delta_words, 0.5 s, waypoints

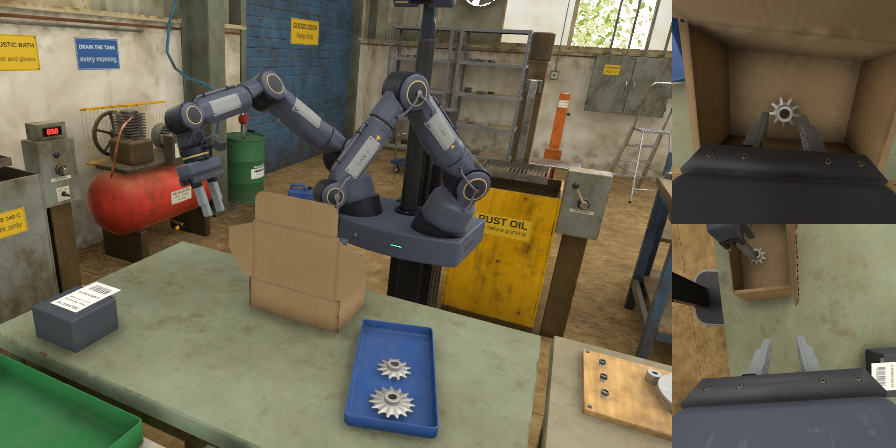R -278 390 1134, 31 94 -14, -42 1 -91, 36. L -14 555 1092, -8 98 -17, -90 0 43, 43. Base. Camera 612, 2 34 94, 100 -6 0

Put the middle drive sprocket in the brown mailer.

R right 0 tipaway 0 L right 45 up 73 near 27 B500500500
